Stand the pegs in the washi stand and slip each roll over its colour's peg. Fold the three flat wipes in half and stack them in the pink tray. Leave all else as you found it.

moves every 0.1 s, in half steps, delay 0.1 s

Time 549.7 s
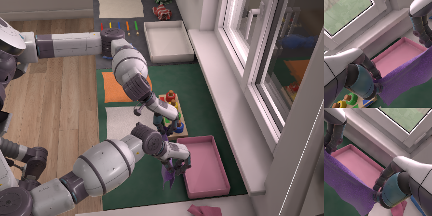C544 R518784462501600500596499526000t522548652i530568654m506568653e404734382 L510784510501600500400501495000t522450651i530430653m506434653e447749618

R522490505504500489500 L520490502499500489500
R528488504505498485500 L528488504500500485500
R532486504505498483500 L534486506501500482500
R534486504505500483500 L534486506502500480500e498488508
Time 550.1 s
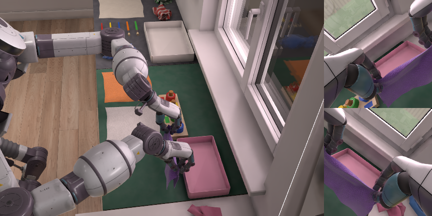C544 R524781463509600503596490527000t522548652i530568654m506568653e405735382 L515781510510600500401510495000t522450651i530430653m506434653e447749618

R536490507503500482500 L534490506501502482500
R538492507505500483500 L536492507501500482500
R538496507505500483500 L538496507501500484500
R538498505505500485500 L539498508501500484500
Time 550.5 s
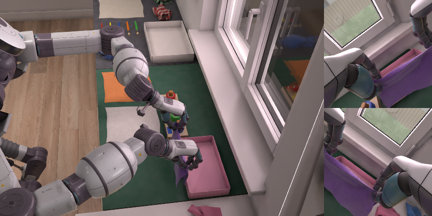C544 R532779464521597507594478526000t522548652i530568654m506568653e406737383 L523779512523597502403523495000t522450651i530430654m506434653e447748619

R538500505505500485500 L539500508501500484500
R538502505505500485500e512506508 L539502508501500484500e499502504
R538506507503500484500 L538504505500500485500e499502504
R540506506503500484500 L538506507500500485500e499508502
